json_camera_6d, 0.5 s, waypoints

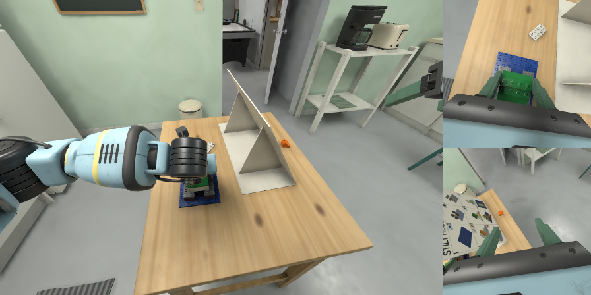R 360 -83 300, 17 3 98, 97 15 -17, 74. L -77 71 515, -7 23 97, 99 -10 10, 63. Base. Camera 478, 0 -74 -67
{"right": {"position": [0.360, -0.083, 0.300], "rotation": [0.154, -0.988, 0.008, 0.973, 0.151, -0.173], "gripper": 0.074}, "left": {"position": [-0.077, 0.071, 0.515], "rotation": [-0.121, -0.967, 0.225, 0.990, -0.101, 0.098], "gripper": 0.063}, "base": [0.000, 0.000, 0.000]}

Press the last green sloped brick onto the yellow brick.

{"right": {"position": [0.359, -0.083, 0.300], "rotation": [0.152, -0.988, 0.008, 0.975, 0.149, -0.166], "gripper": 0.074}, "left": {"position": [-0.077, 0.083, 0.526], "rotation": [-0.133, -0.965, 0.225, 0.988, -0.111, 0.109], "gripper": 0.053}, "base": [0.000, 0.000, 0.000]}
